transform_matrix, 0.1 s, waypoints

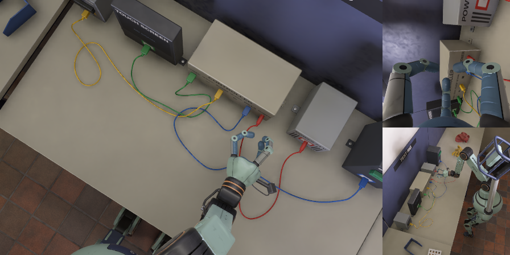R 570 -130 156, 96 2 -27, -25 45 -86, 30, tips 0 -23 132, 20 11 133, -21 12 133. Base. Camera 391 -10 1184, 10 6 -99, 54 -84 0
matrix: -0.099 -0.249 0.963 0.570 -0.894 0.448 0.023 -0.130 -0.437 -0.859 -0.267 0.156; gripper: 0.030; thumb: 0.000 -0.023 0.132; index: 0.020 0.011 0.133; middle: -0.021 0.012 0.133
base: 0.000 0.000 0.000

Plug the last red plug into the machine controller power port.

matrix: -0.127 -0.302 0.945 0.533 -0.897 0.441 0.020 -0.131 -0.423 -0.845 -0.327 0.210; gripper: 0.031; index: 0.020 0.011 0.132
